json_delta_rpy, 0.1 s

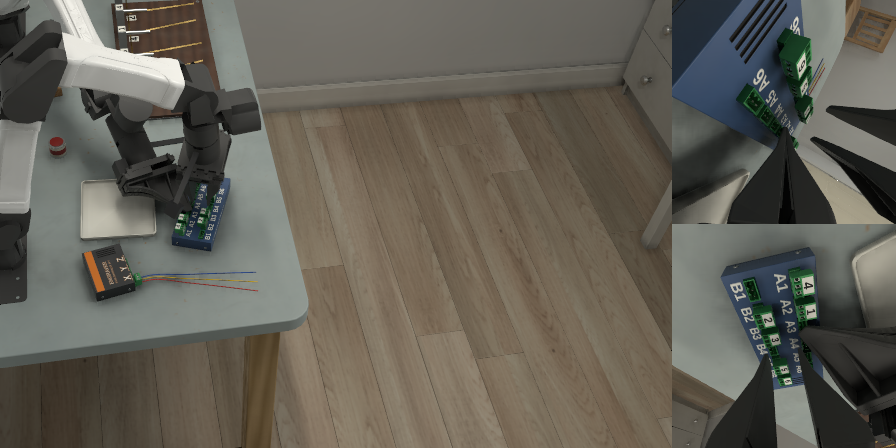R 395 -270 65, 7 24 -97, -94 34 2, 25. L 371 -256 37, 29 -83 -48, 24 -43 87, 0. Camera 279 -1362 1248, 21 63 -75, 97 -22 9

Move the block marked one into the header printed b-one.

{"right": {"position": {"x": -10.1, "y": -5.9, "z": -2.0}, "rotation": {"roll": 0.3, "pitch": 0.0, "yaw": 0.1}}, "left": {"position": {"x": -0.3, "y": -0.2, "z": 0.0}}}
